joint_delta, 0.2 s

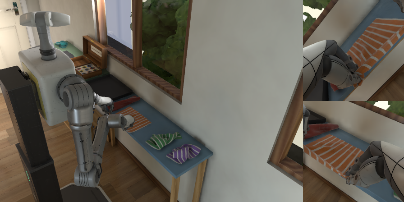R joints -9 15 -45 123 -9 -59 40, 417 -28 50, 8 33 -94, 97 20 15, 0, tips 16 39 136, 26 53 135, 8 54 137, -11 46 60. L joints 7 44 -67 127 -23 -75 66, 417 167 49, 18 11 -98, -97 21 -15, 0, tips 17 -40 135, 25 -53 135, 8 -53 136, -12 -46 60. Torso joints 812. Base. Camera -283 -1148 1137, 52 65 -56, 79 -61 3

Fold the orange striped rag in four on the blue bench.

R543485508516526405504501t502519494i498493498m498492496r500500500 L542504510526586456472500t502486496i498506498m499506497 B500500500
